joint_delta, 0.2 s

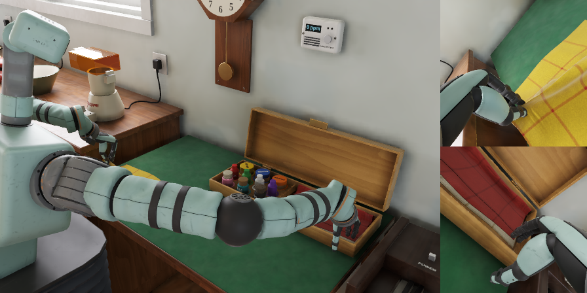R joints 59 82 -56 62 111 -46 5, 615 -553 40, 0 0 -100, 100 -2 0, 64, tips 12 2 105, 18 77 106, 3 79 105. L joints 51 73 -46 145 71 -105 114, 427 209 67, 0 0 -100, -100 -2 0, 0, tips 13 -28 104, 18 -40 105, 3 -38 105. Torso joints 153. Base. Camera -225 -896 733, 66 61 -45, 68 -73 0

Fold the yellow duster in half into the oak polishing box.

R546526445553436503648494t501508500i499495500m500497500 L499500500499499501499500t504467483i495523487m502511493 B500500500
